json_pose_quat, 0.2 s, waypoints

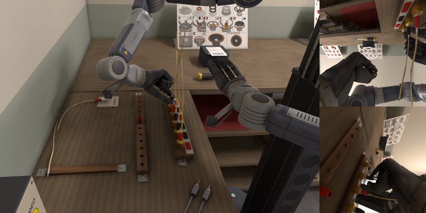R 314 -131 67, -74 27 -62, -35 -94 0, 8, tips 15 31 124, 15 63 126, 6 44 72, -10 40 65, -22 39 59. L 198 -104 197, 34 -82 46, 48 57 66, 0, tips 15 -41 123, 22 -51 126, 4 -50 125, -12 -51 122, -27 -53 109. Base. Camera 466 542 493, -14 -82 -56, -99 15 3
{"right": {"position": [0.314, -0.131, 0.067], "rotation": [0.077, -0.885, 0.160, 0.431], "gripper": 0.008, "thumb": [0.015, 0.031, 0.124], "index": [0.015, 0.063, 0.126], "middle": [0.006, 0.044, 0.072], "ring": [-0.010, 0.040, 0.065], "little": [-0.022, 0.039, 0.059]}, "left": {"position": [0.198, -0.104, 0.197], "rotation": [0.844, 0.439, 0.274, -0.143], "gripper": 0.000, "thumb": [0.015, -0.041, 0.123], "index": [0.022, -0.051, 0.126], "middle": [0.004, -0.050, 0.125], "ring": [-0.012, -0.051, 0.122], "little": [-0.027, -0.053, 0.109]}, "base": [0.000, 0.000, 0.000]}

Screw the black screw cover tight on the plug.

{"right": {"position": [0.313, -0.132, 0.066], "rotation": [0.075, -0.886, 0.158, 0.430], "middle": [0.006, 0.044, 0.074], "ring": [-0.010, 0.040, 0.066], "little": [-0.021, 0.039, 0.059]}, "left": {"position": [0.197, -0.104, 0.196], "rotation": [0.843, 0.440, 0.274, -0.143], "thumb": [0.015, -0.044, 0.123], "index": [0.021, -0.048, 0.125], "middle": [0.005, -0.049, 0.124]}}
